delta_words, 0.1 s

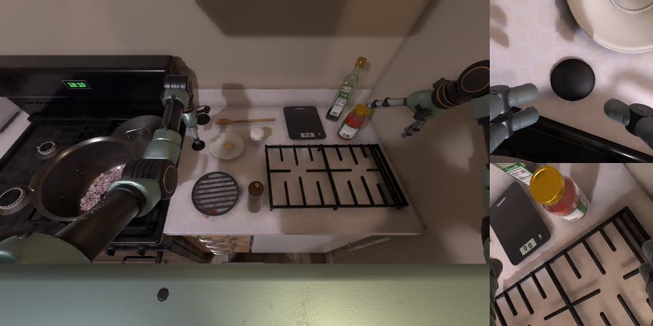R 466 430 445, -9 89 45, 82 32 -47, 126, tips 0 -75 146, 12 74 147, -12 74 147. L -208 603 522, 0 100 0, 36 0 -93, 57, tips 0 37 135, 12 -37 136, -12 -37 136. Base. Head 0 57. Camera 1582, 0 84 54, 100 0 0

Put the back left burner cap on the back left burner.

R down 1i500500500m500500500 L down 5 open 1t500500500i500500500m500500500
